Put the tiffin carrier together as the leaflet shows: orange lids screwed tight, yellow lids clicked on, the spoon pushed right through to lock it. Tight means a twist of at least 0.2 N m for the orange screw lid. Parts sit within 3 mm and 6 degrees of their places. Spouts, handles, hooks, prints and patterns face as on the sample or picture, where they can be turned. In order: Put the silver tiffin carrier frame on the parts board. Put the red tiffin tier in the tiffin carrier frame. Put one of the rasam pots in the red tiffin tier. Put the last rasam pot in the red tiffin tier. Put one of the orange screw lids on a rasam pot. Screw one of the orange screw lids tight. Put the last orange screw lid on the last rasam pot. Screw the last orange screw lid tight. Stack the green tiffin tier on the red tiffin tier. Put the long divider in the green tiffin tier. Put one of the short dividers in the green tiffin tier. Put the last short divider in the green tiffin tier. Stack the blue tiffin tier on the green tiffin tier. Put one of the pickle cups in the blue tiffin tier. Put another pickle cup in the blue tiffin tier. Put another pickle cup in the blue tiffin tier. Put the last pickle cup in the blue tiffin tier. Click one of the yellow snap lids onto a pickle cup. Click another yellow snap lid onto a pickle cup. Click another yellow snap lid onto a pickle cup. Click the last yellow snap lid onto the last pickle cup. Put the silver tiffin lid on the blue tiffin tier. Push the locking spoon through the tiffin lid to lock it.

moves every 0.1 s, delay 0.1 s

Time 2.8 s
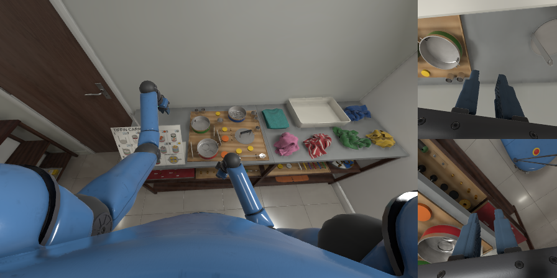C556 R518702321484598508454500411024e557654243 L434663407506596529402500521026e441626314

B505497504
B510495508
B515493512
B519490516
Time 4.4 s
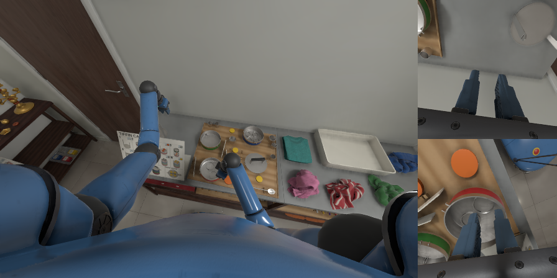C556 R518702321484598508454500411024e557654240 L434663407506596529402500521026e441626312

B519491515
B514493512
B509495508
B504497504
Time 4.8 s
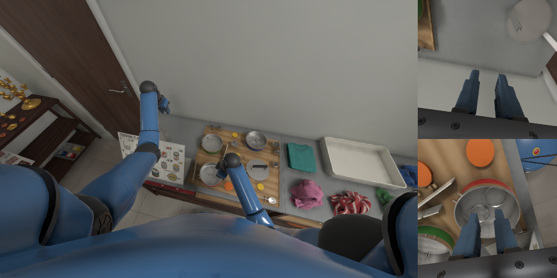C557 R518702320484598508454499411024e557654241 L434663407506596528402500521026e441626312

hold
hold
hold
hold
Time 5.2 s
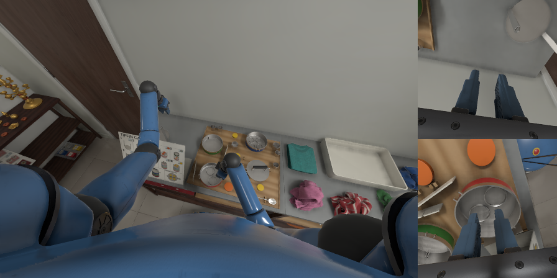C556 R518702321484598508454500411024e557654243 L434663408506596529402500521026e441626314

hold
hold
hold
hold
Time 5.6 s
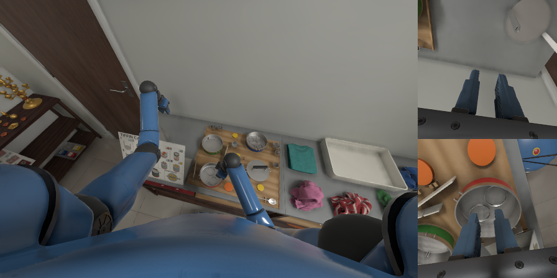C556 R518702321484598508454500411024e557654242 L434663407506596529402500521026e441626313

R498500498 L499500498500501500500
R489502493501497501500 L494509496499504500500
R478504487501493502500 L488519494497507501500
R469505482501490503500 L482528491496511501500
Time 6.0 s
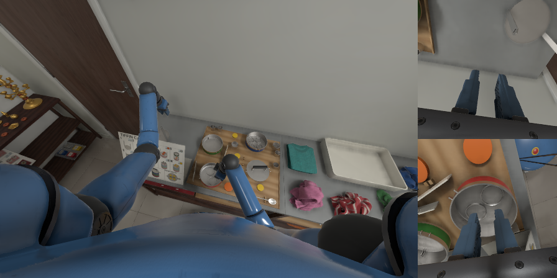C556 R514703319482598508457500410024e557654242 L432666406507596527403500525026e440627313

R465506480501489503500 L477534489496514502500
R472505483501491502500 L477534489495514502500
R483503489501495502500 L480530490496513502500
R493502495 L486522492497510502500
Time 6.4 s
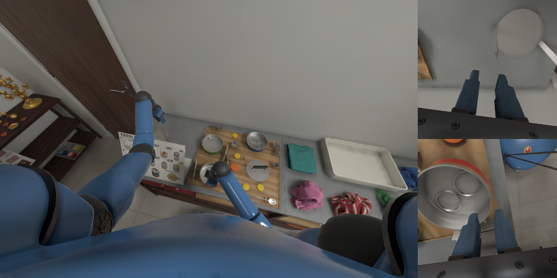C556 R502705311478597507470500404024e559654241 L423680402509598518410500544026e436626313

R498501499500499501500 L492513495498506501500
R500499500 L497505499
R501499500 L499501499
hold
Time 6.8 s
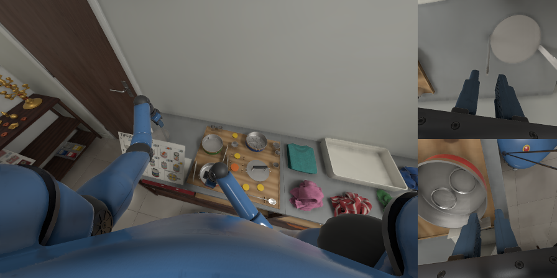C556 R500705310477597507472500404024e559654240 L420686400510598515414500551026e434625313

hold
hold
hold
R500510500 L501507501
R500521500 L502515501500501500500
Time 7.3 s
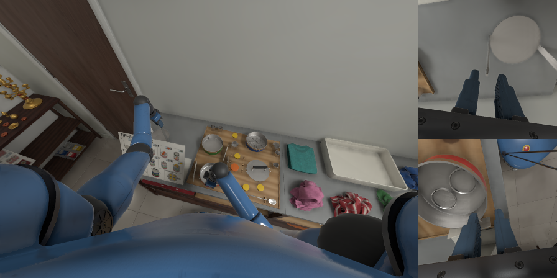C556 R501705310477597507472500404024e559654240 L420686400509598515414500551026e434625313

R500529499 L502518500
R500531499 L501517500
R500529500 L500516500
R500524500 L500513499
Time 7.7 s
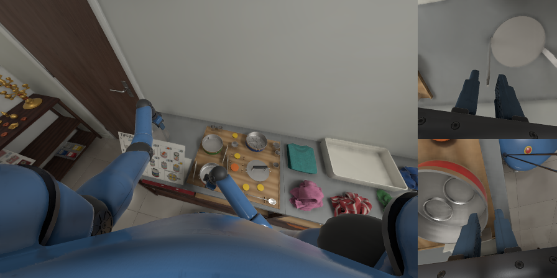C556 R501717310477597507472500404024e559654240 L420693400510598515414500552026e434624314

R500518500 L500507499
R500512500
R500506499
R501502499
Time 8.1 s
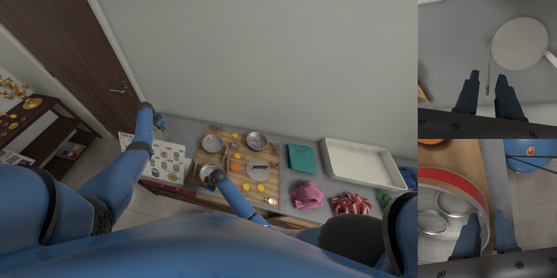C556 R501725310477597507472500404024e558654241 L420697400510598515414500552026e434624315

hold
R500499500500500500476 L500500500500500500474
hold
hold
R500500500
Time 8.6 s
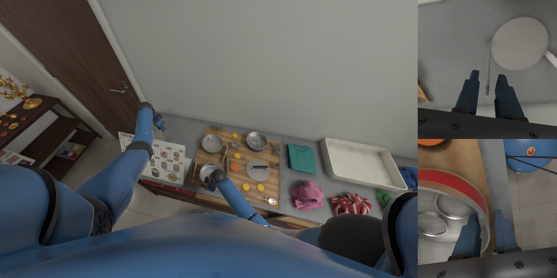C556 R501726310477597507472500404024e558654241 L420697400510598515414500552026e434624315

hold
hold
hold
hold
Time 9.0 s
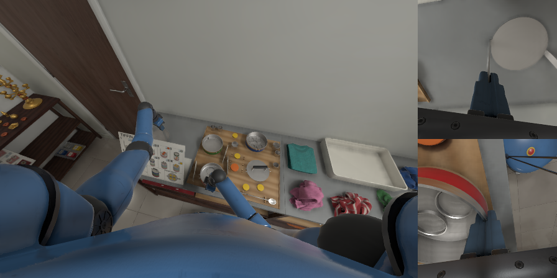C556 R501726310477597507472500404004e558654241 L420697400510598515414500552003e434624315

R500489500 L503486499
R500476500 L507472499500499500500
R503464500 L521466497501497501500
R507458499 L537468491501495501500
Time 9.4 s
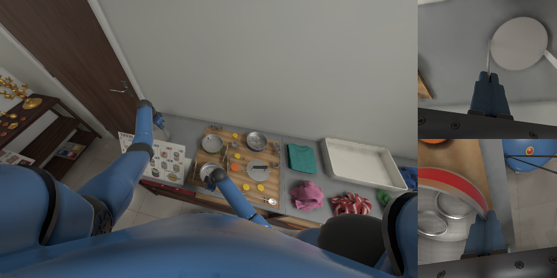C556 R501721310477597507472500404004e559654240 L422691399510598515414501551003e435625313

R518458497 L547477488501494500500
R530464496500501500500 L551486488501495500500
R540477495 L553490488501495500500
R546487495500501499500 L552490488501494501500
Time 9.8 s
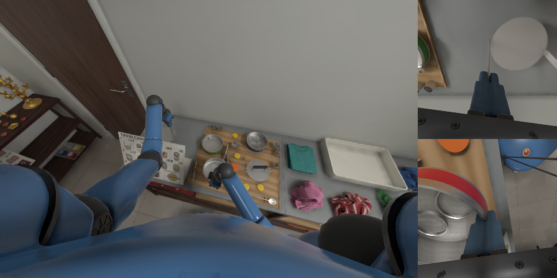C556 R508704309477597507471500404004e561653236 L441681395508598516410501544003e444633307

R548494495500502499500 L551491488501494501500
R549497495 L552492487501494500500
R550498494501501499500 L552493486500494500500
R550498494501502499500 L551494485500493500500
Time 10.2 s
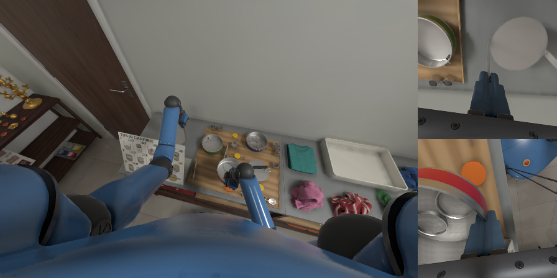C556 R529700307477597507469499405004e561652226 L465678390506598517406500535003e454637302

R549499494 L552494485501493500500
R549499494500501499500 L551496484501493500500
R547498495500502499500 L551497484501493500500
R542498496 L551498484500493500500
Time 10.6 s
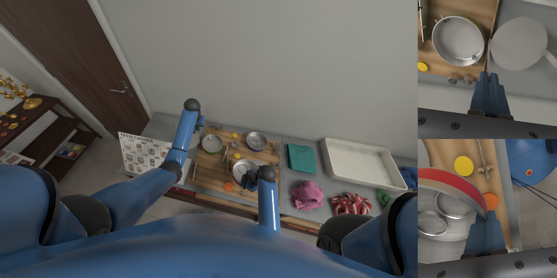C556 R551699305477597507467499406004e555651222 L488676383505598517403500524003e464638299

R531499497 L550498482500493501500
R520500498 L549499478500492501500
R510500499 L546499472501492500500
L541499467501492500500
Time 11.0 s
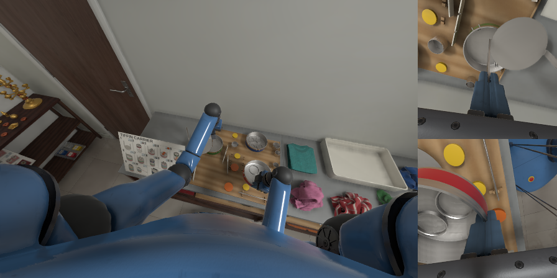C556 R564699304477597508466499406004e550652225 L508676376502598517401500513003e474637296

L533500460500491501500
R499499499501501500500 L526500453500491501500
L516500449500492500500
R500499500 L508501447500492500500
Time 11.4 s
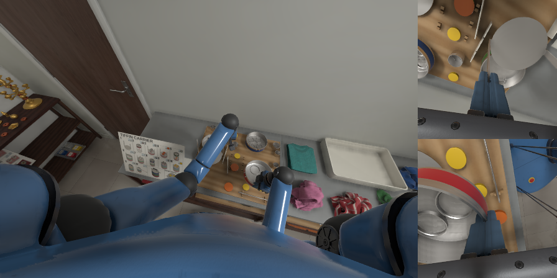C556 R566699304478597508466500406004e550652225 L525676361500598518400500499003e479640287

L504502447500492501500
L503505451500493501500
L502512465500495501500
L500517481
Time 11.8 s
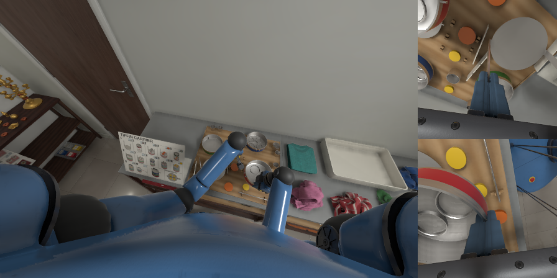C556 R566699304478597508465500406004e550652225 L530678335498598518401501485003e476647273

L500511493
hold
hold
L499499500
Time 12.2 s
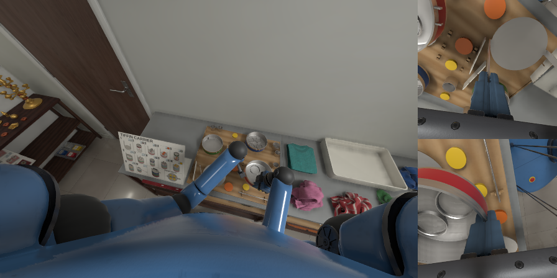C556 R566699304478597508465500406004e550652225 L530683330498598518401501483003e473648270

R500499499 L499500499
L500505496500503501500
L501510493500506501500
L500514494500505501500
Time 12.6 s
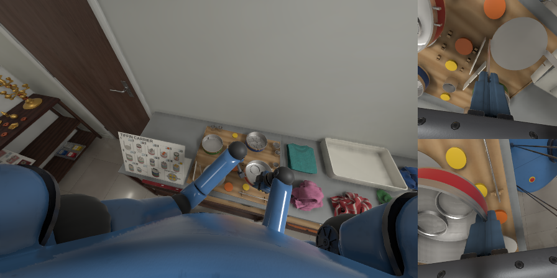C556 R566699304478597508465500406004e550652225 L530684330498598518401500485003e473648269

L500516497499502501500
L500517498
L500515499
L500510499
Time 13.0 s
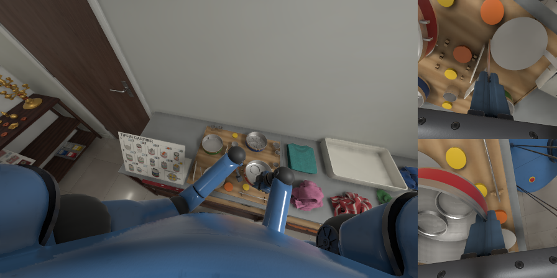C556 R566699304478597508465500406004e550652225 L530690328499598518401500490003e471649267

L500505500
L499501500
hold
hold
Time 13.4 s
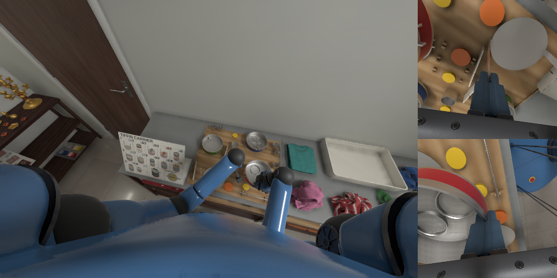C556 R566699304478597508465500406004e550652225 L530695328498598518401500490003e471649267

L500500500500500500523
hold
hold
hold
